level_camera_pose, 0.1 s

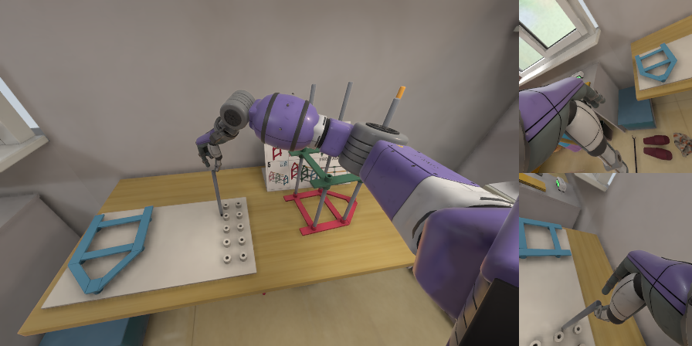R -149 339 473, -3 100 2, -84 -3 54, 11, tips 15 28 125, 16 66 125, 7 43 74, -10 40 66. L -505 226 -152, 0 100 0, 56 0 -83, 96, tips 15 12 123, 21 -106 124, 4 -106 125, -13 -107 122. Base. Head -34 38. Camera 592, 0 62 79, 100 0 0
R463585368497600502416497554011t500500500i500500500m500500500r500500500 L374556212500600500556500417096t500500500i500500500m500500500r500500500 B500500500 E500500

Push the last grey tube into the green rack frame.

Ri500501500 L374557212
